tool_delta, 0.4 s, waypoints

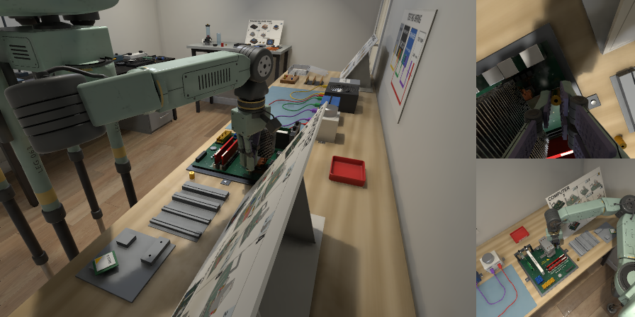R 34 351 587, 2 100 5, -74 4 -67, 11. Base. Camera 410, 0 51 86, 100 -1 0

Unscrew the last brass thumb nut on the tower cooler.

R499501500500500399497 B499500500
